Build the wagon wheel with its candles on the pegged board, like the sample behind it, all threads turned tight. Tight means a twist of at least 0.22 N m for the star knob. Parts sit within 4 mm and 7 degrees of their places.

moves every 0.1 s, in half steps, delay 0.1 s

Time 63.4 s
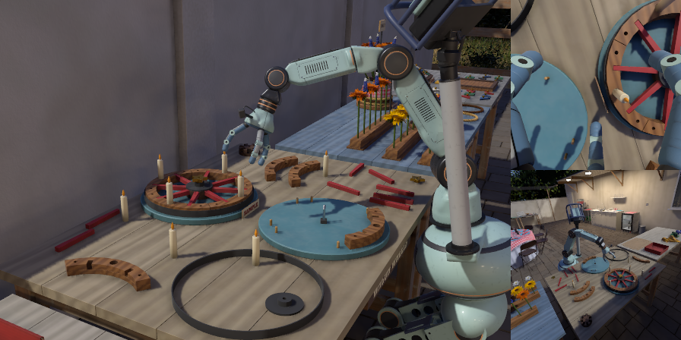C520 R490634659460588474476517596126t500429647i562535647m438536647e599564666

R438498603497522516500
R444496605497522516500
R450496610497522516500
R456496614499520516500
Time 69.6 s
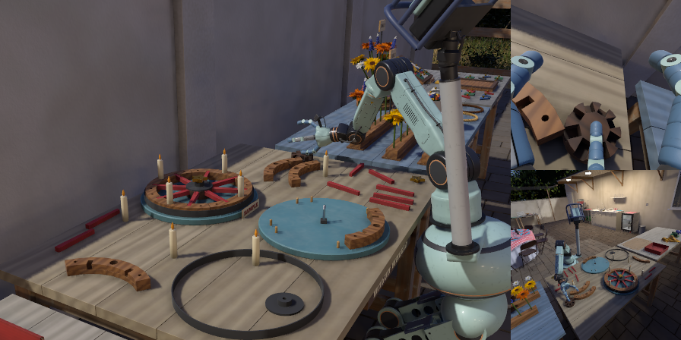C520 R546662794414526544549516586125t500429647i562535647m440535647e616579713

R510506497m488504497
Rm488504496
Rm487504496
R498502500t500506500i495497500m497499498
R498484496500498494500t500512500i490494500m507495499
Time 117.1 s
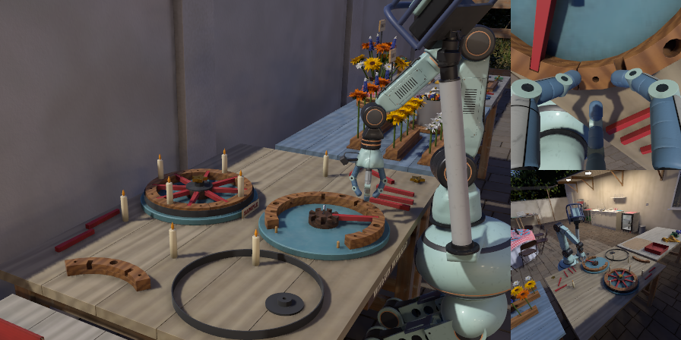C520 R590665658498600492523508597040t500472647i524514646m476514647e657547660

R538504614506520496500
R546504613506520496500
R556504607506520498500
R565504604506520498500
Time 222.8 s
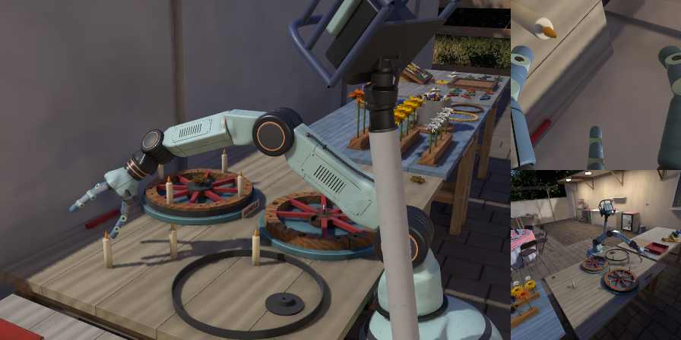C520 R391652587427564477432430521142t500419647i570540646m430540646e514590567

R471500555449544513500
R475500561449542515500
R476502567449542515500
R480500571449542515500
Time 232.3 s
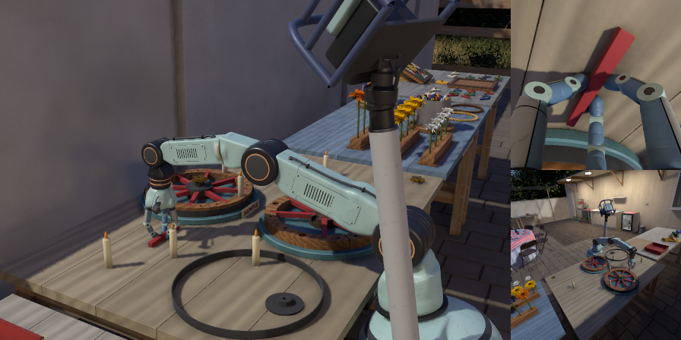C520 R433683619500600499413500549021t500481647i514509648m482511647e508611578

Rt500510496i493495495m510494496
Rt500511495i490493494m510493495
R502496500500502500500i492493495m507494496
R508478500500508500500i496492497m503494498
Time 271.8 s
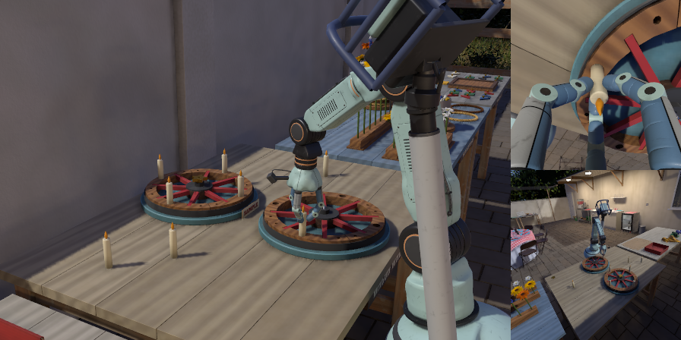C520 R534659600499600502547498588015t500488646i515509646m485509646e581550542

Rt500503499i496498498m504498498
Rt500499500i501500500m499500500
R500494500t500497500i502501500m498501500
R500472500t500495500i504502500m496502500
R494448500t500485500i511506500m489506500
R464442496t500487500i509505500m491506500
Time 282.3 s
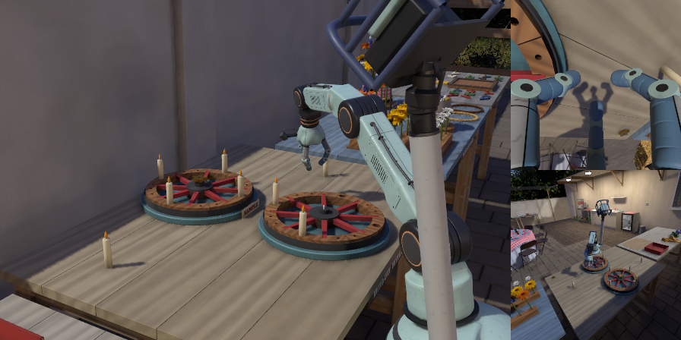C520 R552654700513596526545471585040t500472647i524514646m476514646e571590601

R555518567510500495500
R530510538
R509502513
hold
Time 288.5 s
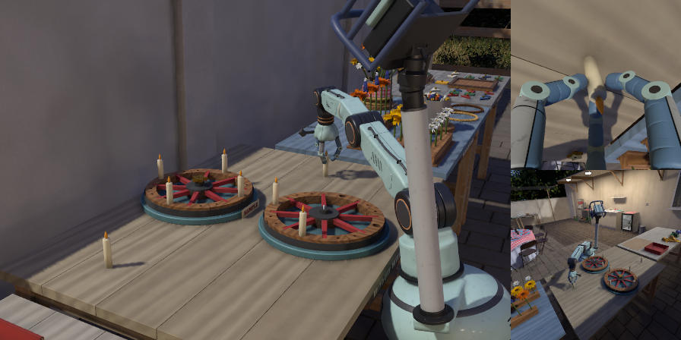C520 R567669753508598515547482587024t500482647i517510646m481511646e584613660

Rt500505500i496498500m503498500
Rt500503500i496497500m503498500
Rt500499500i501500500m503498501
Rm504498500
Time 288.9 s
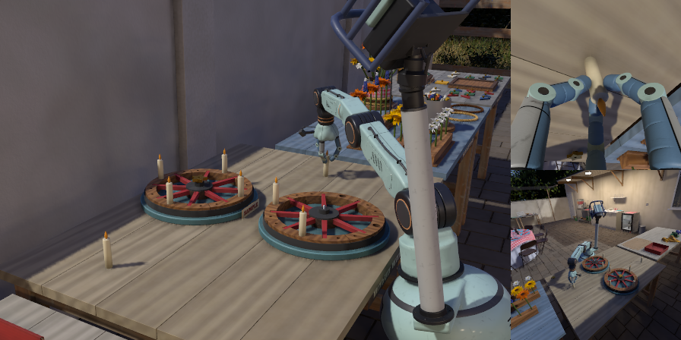C520 R567669753508598515547482587018t500485647i515509647m484509646e584613660

Rt500504498i496497498m502499499
Rt500509497i490494496m506497496
Rm506497496
Rm507496496
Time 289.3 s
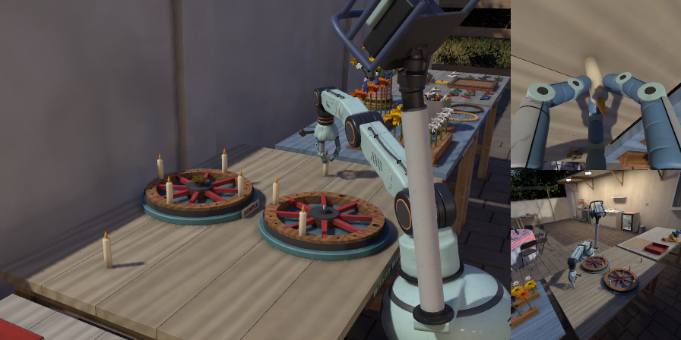C520 R567669753508598515547482587016t500486647i515509647m486508646e584613660

R500488494
R503466484
R504454464
R503460442
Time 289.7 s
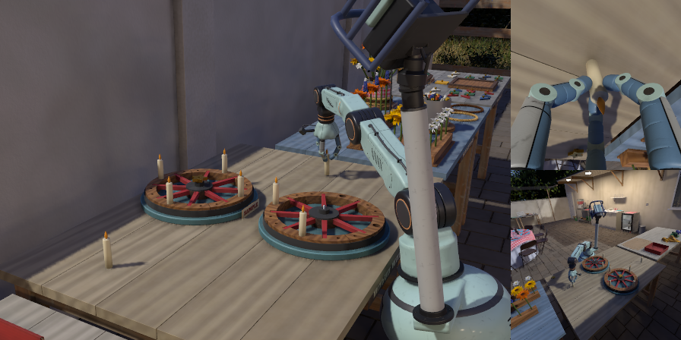C520 R568664751508598516547482587015t500486647i514509647m486508646e584602655

R504470424t500507496i490493494m508496496
R505476406t500508496i489493494m509496496
R506478392t500509495i488492493m510495495
R506480382t500509496
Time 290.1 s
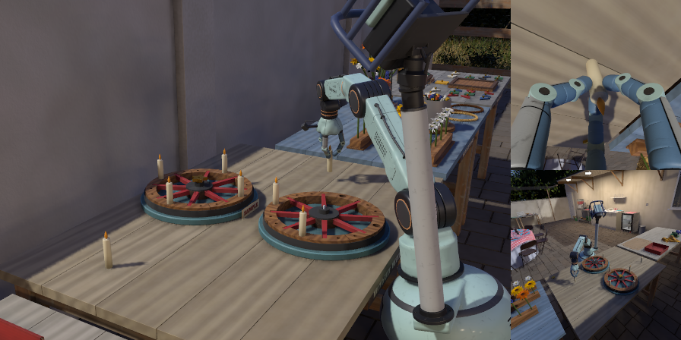C520 R569658734508598516546482587015t500487647i514509647m486508646e583577637

R506480380
R506480382
R506480382
R506480382
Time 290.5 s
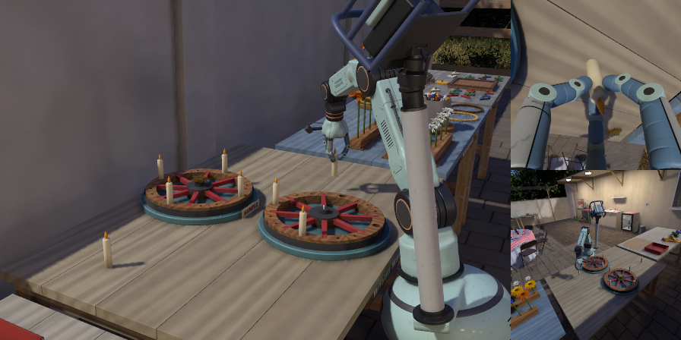C520 R570653711508598517546481587015t500487647i514509647m486508646e584563620

R506480382
R506484386496498500500
R506492390
R506512416
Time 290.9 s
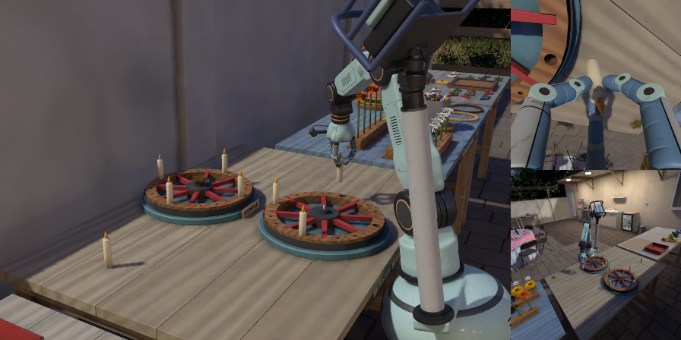C520 R571649683507598517546482587015t500487647i514509647m486508646e589551594

R505532450
R501530478t499508497i490494495m508497497
Rt499506497i491495496m506498498
hold
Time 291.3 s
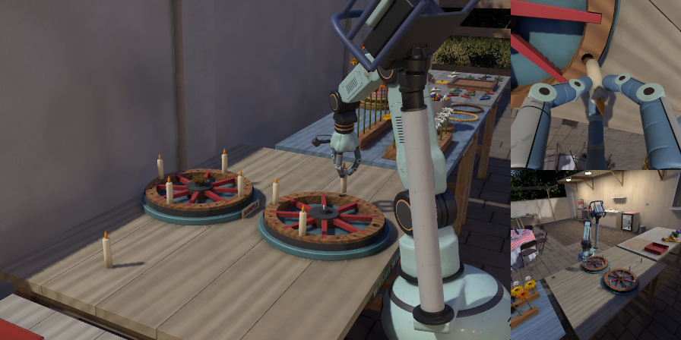C520 R572653673508598516546482587015t500487647i514509647m486508646e590550590

Rt499506497m507497497
Rt499506497
R498500500496500502500
R496498498492500504500
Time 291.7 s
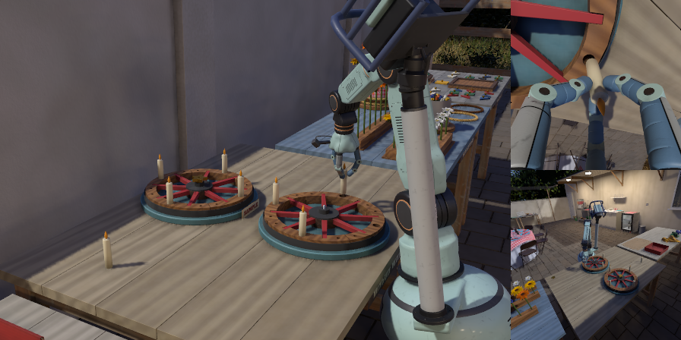C520 R572654673508599515546483587015t500487646i514510647m485509646e590550590

R496498500492500504500
hold
R500500500
hold
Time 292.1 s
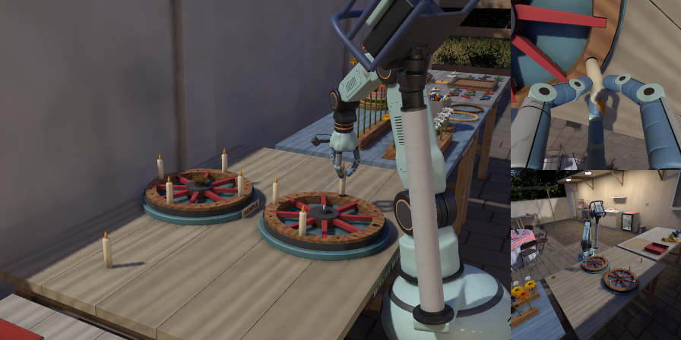C520 R571653673506599510546488588015t500487646i514510647m485509646e589551592

hold
R502502500502500500500
R504506500504500500500
R504506498
R502506498
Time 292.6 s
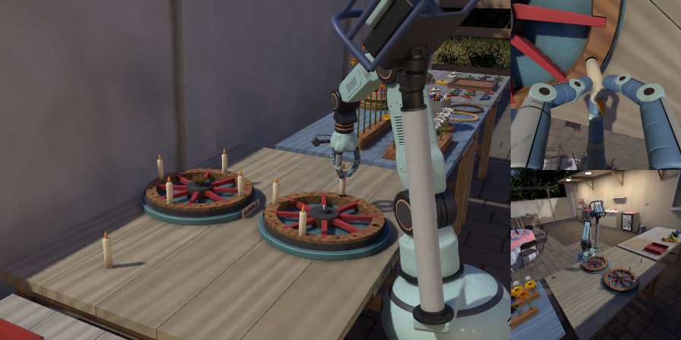C520 R572654673506599512546487588015t500487646i514510647m485509646e590550591

R500506500
R500506500
R500506500
R500508500
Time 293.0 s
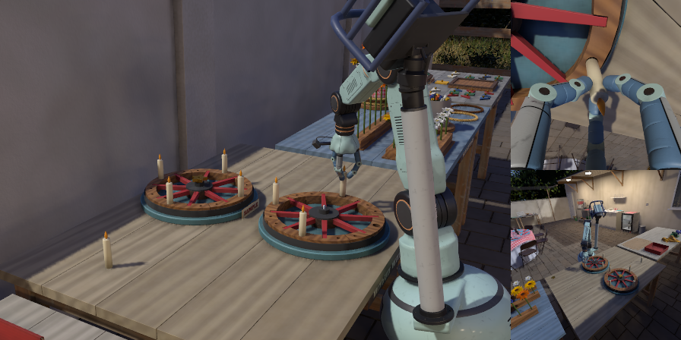C520 R572655673506599512546487588015t500487646i514510647m485509646e589550592

R500508500
R500510500
R500512500
R500512500t499506497i491494495m508498497
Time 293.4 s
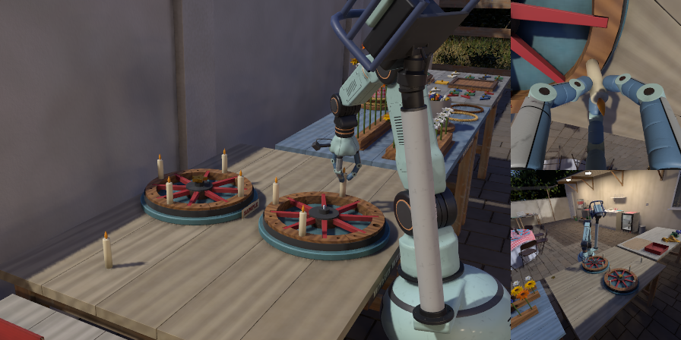C520 R572657673506599512546487588015t500487646i514510647m485509646e589551593

R500510500
hold
hold
Rt499505498m507498497
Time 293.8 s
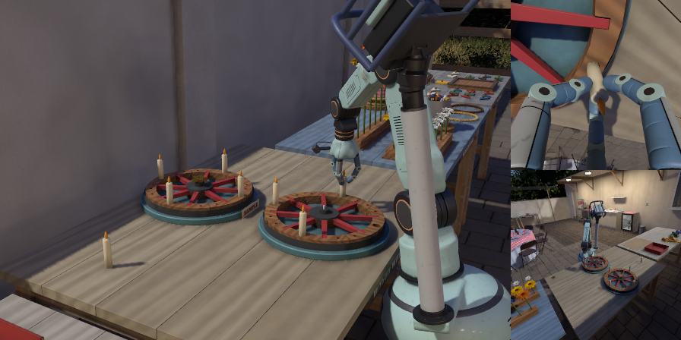C520 R572659673506599512546487588015t500487646i514510647m486509646e589551594

Rt500503499i496497498m503499499
Rt500499500i501500500m499500500
Rt500498500i502501500m498501500
R500494500t500496500i503502500m496502500
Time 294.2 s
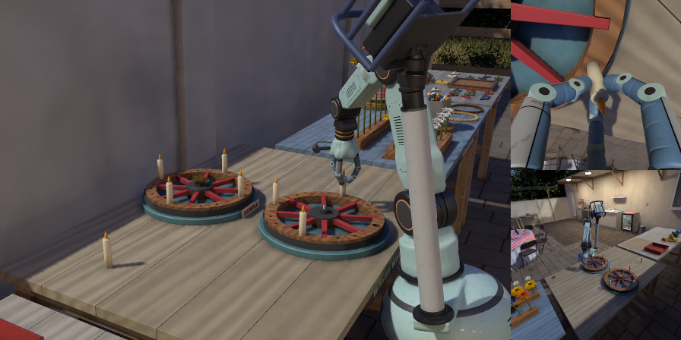C520 R572659673506599512546487588018t500486647i516510647m485509647e589551594

R500472500t500487500i510505500m490506500
R504450502t500476500i519510500m480511500
R517436515t500476500i519510500m481510500
R536434532
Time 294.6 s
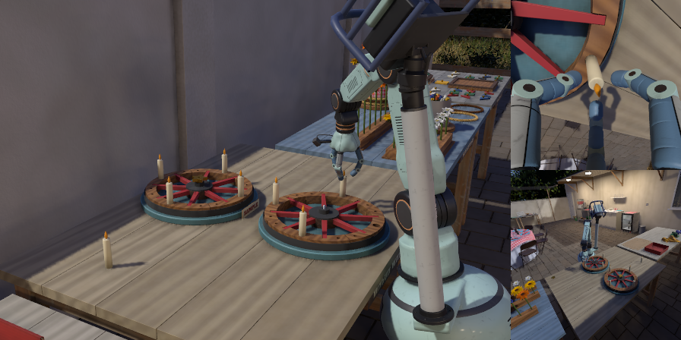C520 R573650674506599512546486588056t500464647i531518647m469518647e590550590

R561464553498500502500
R581500568496502502500
R588522577
R588528577498500500500
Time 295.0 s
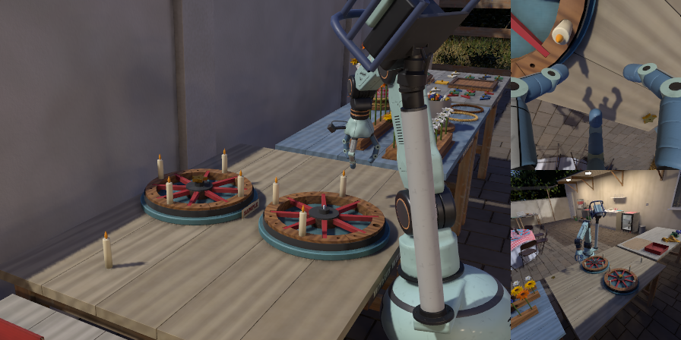C520 R589647688504599510547489588070t500457647i537522647m463521646e591552600

R588530575496500502500
R588530575
R588530575498500500500
R586530575496500500500
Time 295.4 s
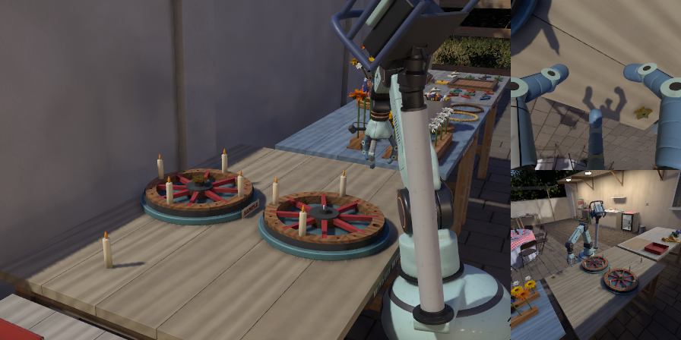C520 R608653704503600507547493588070t500457647i537522647m463521646e597559619

R586530575496500502500
R588530575498500502500
R588530575498500500500
R588530577498500500500
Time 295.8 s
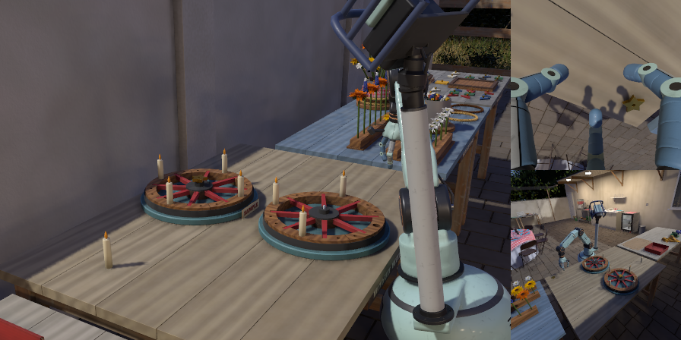C520 R627660720501600503547497588070t500457647i537522647m463521646e607571637

R588530577498500502500
R586530575498502502500
R584534573498502500500
R577540566
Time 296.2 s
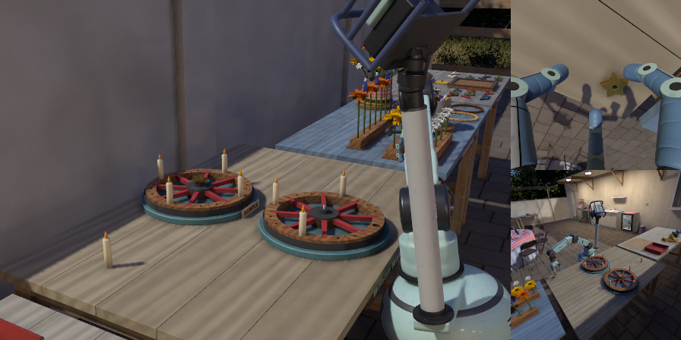C520 R646666736500600500548500588070t500457647i537522647m463521646e621592653

R550548543500500500500
R521552519
R502532506
hold
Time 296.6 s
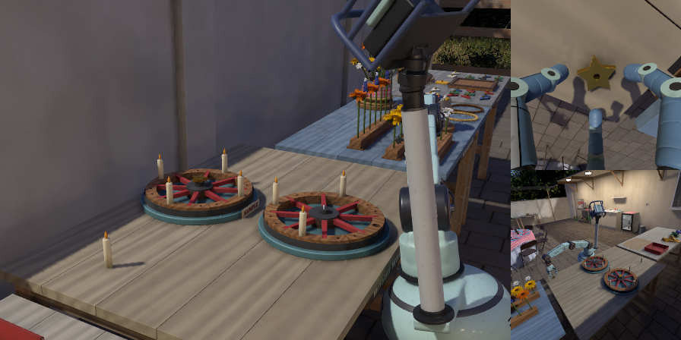C520 R653676742500600499548501588070t500457647i537522647m463521646e627606659

hold
R500500500
hold
R500500500500502500500
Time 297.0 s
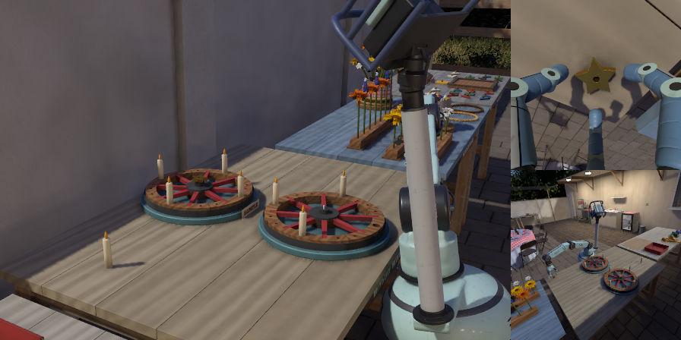C520 R653676742500600500548500588070t500457647i537522647m463521646e627606659

R502506500500518500500
R504512500500536500500
R502516500500538500500
R502518500500528500500
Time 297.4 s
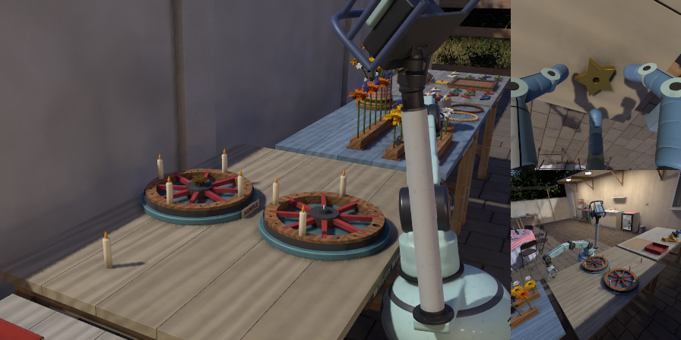C520 R653678742500600500565500576070t500457647i537522647m463521646e627606659

R500526500500516500500
R500532500
R500522500
hold
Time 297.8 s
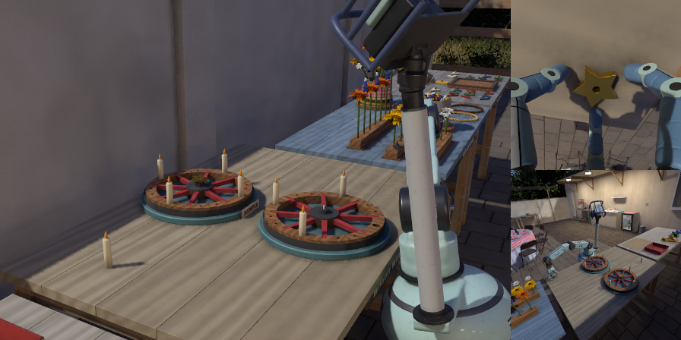C520 R653684742500600500570500572070t500457647i537521647m463521646e627608660

hold
Rt500505500i495497500m504498500
hold
Rt500506500m504498500
Rt500506500i495497500m504498500
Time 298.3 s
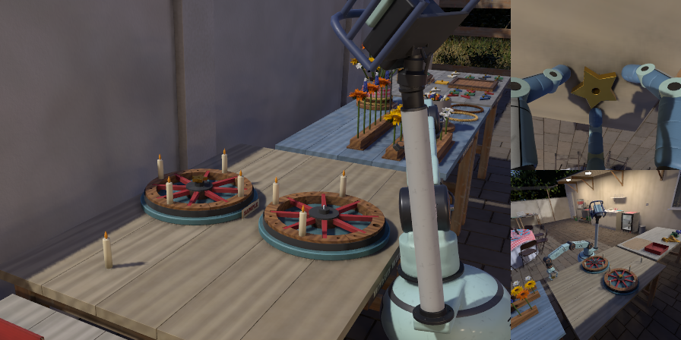C520 R653684742500600500570500572062t500461647i534519647m465520647e627608660

Rt500506500i495497500m504498500
Rt500506500i495497500m504498500
Rt500506500i495497500m504498500
Rt500506500i495497500m504498500
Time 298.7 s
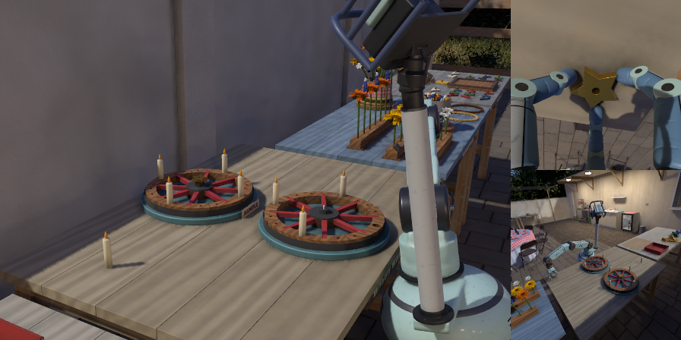C520 R653684742500600500570500572050t500468647i528516647m470518647e627608660

Rt500506500i495497500m504498500
Rt500506500i495497500m504498500
Rt500506500i495497500m504497500
R500502500t500501499i499499499m501499500
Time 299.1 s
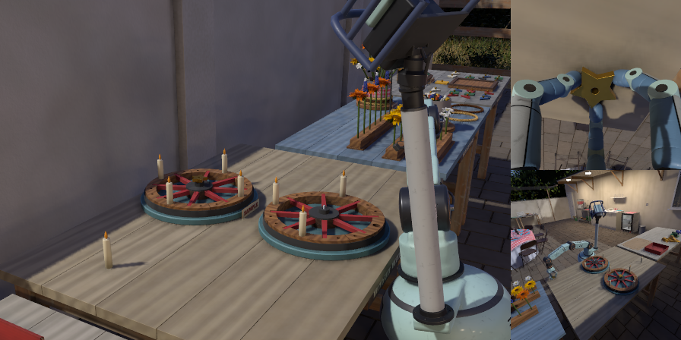C520 R653684742500600500570500572040t500475647i524514647m474516647e627608660

Rt500506498i493495497m506496498
Rt500511495i486492494m512493495
R498498500t500515494i482489492m516490493
R492476500500498500500i484489492m513491494
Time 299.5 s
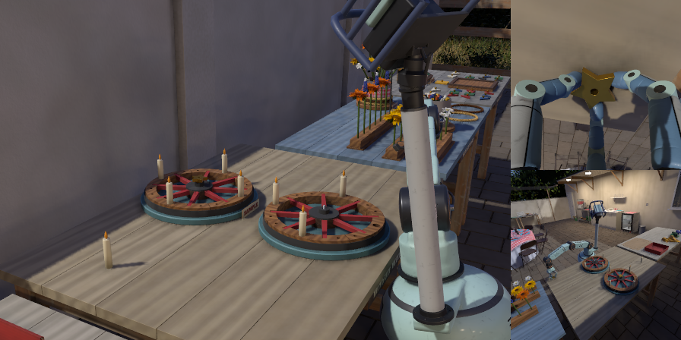C520 R653684742500600500570500572033t500476647i520515646m479514645e627608660

R480454499500496500500t500515494i488487493m508492496
R446448497500494500500t500514494i491487494
R410458493500490500500i492486494
R390470490500486500500
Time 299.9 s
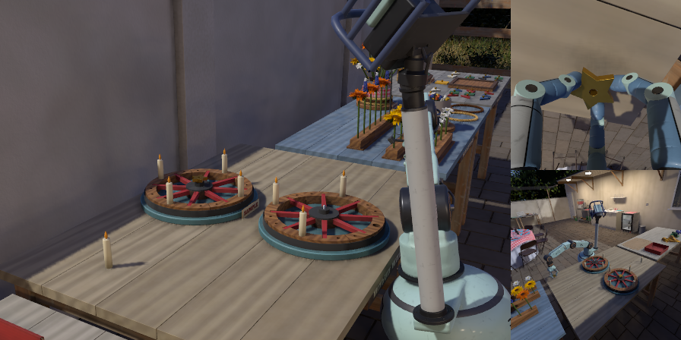C520 R642674741500600500566500575031t500475647i518514645m481514645e621600657

R384480488500482500500i492486494m506491497
R385486482500480500500
R385486476500480500500
R386486468500478500500i492486494m505491497
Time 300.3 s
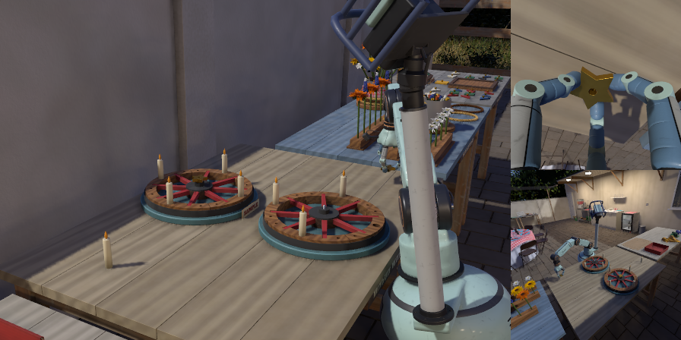C520 R617671737500600500555499584031t500475647i519513645m481513645e606589652

R390486462500476500500
R392486454500474502500
R395484446498472502500i493486494m504491497
R399484439498472500500
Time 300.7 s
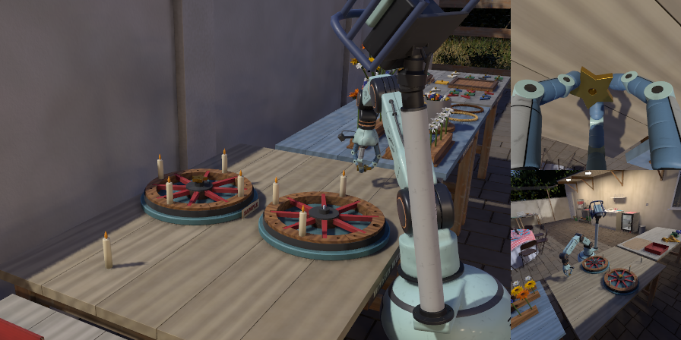C520 R593668727500600500538500593032t500474647i519512645m481513645e594580644

R403486435500472500500
R410486425500472502500t500516493i494485494m503492497
R416486419498472502500
R422484414498472500500
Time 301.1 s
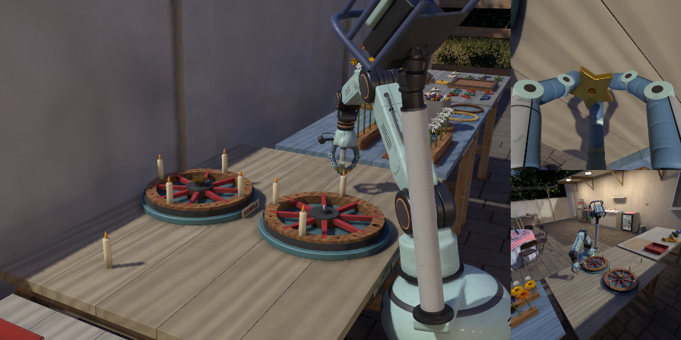C520 R573665711500600501517499599032t500474647i519511645m481512644e586570631

R427486410500472500500t500517493i494487495m501492498
R433486402498474500500
R439486399498478500500
R445486397498480500500
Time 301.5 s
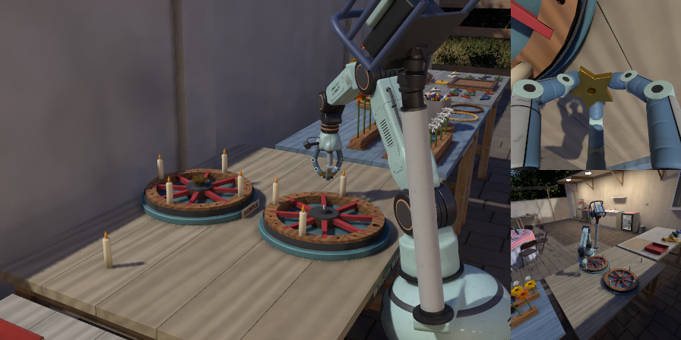C520 R559662691501600501498499600032t500473647i520511645m480512644e582561615

R452486393498480502500m500491498
R458488390498482502500
R464488392498486500500
R471490402498490500500
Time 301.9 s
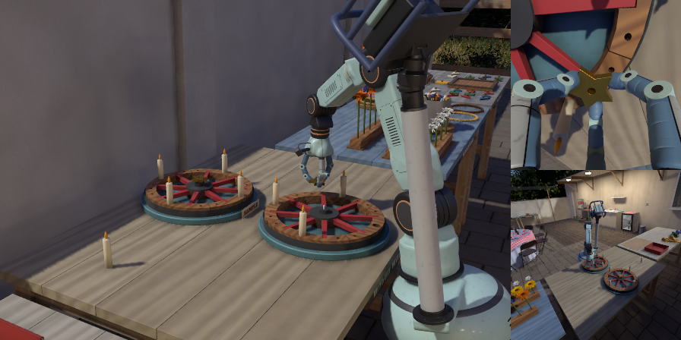C520 R549659667500600501484499599032t500473647i519511645m480511644e584554599

R478492421498492500500
R488494453
hold
hold
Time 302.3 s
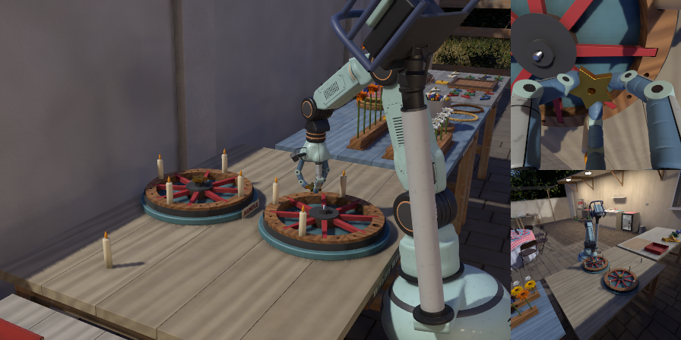C520 R546658656500600501481499598032t500473647i519511645m480511644e586551592

hold
B499501500
B494505500
B486513500
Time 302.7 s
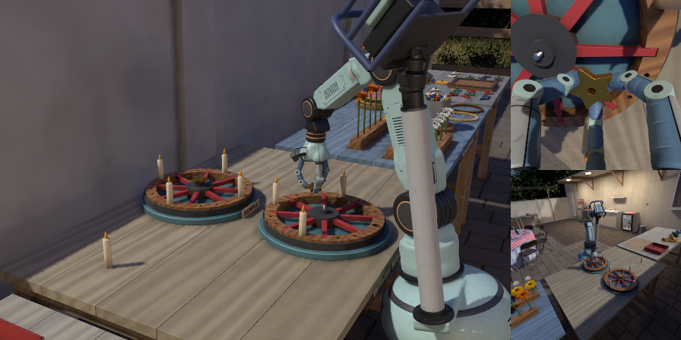C520 R546659655500600500481500598032t500473647i519511645m480511644e586551591

Rt500518492 B478521500
B473526500
B473525501
B478520501
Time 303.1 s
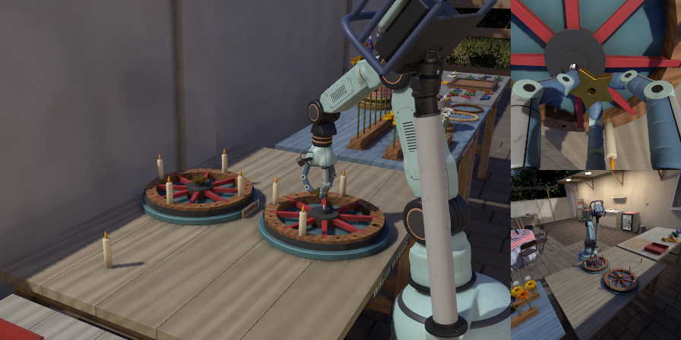C520 R551658641500600500481500598032t500473647i519511645m480511644e591551577

B486513500
hold
hold
hold
